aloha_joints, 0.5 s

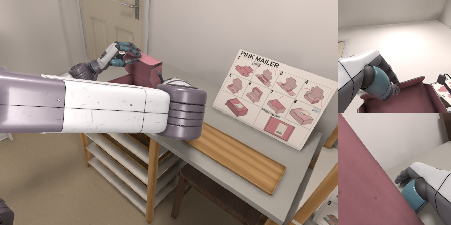R joints 104 32 -108 75 134 9 25, 928 -7 38, 17 86 -47, 98 -19 0, 112, tips 21 -8 153, 30 124 155, 5 124 155. L joints 39 10 -14 106 -61 9 83, 799 33 215, 84 -50 -19, -21 3 -98, 0, tips 21 -49 152, 28 -67 154, 4 -69 156. Torso joints 418. Base. Camera 135 -665 641, 64 47 -60, 64 -76 9
[0.687, 0.170, -0.247, 1.848, -1.063, 0.159, 1.453, 0.00, 0.021, -0.049, 0.152, 0.028, -0.067, 0.154, 0.004, -0.069, 0.156, 1.812, 0.563, -1.889, 1.300, 2.341, 0.157, 0.439, 0.94, 0.021, -0.008, 0.153, 0.030, 0.124, 0.155, 0.005, 0.124, 0.155, 0.418, 0.000, 0.000, 0.000]

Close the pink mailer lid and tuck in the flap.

[0.684, 0.154, -0.237, 1.832, -1.063, 0.172, 1.446, 0.00, 0.026, -0.077, 0.140, 0.029, -0.051, 0.148, 0.006, -0.054, 0.149, 1.809, 0.562, -1.886, 1.298, 2.339, 0.155, 0.439, 0.96, 0.021, -0.011, 0.153, 0.030, 0.124, 0.155, 0.005, 0.124, 0.155, 0.417, 0.000, 0.000, 0.000]
